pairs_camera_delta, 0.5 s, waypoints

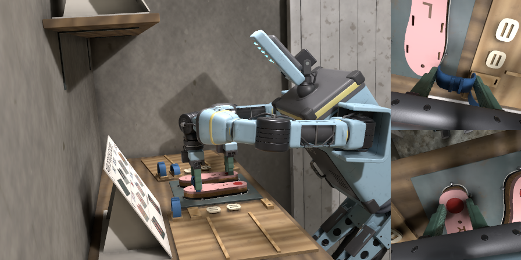R 132 158 1769, 6 98 19, 16 18 -97, 40. L 4 179 1537, 6 98 19, 16 18 -97, 69. Base. Camera 559, -6 -98 -19

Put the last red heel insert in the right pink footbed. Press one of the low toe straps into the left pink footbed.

R: position x=-16 y=-21 z=+6 rotation rx=+0.1 ry=-0.5 rz=-0.2 grip=+40 | L: position x=+0 y=-1 z=+5 grip=-9 | base forward=+0 left=+0 turn_left=+0.0
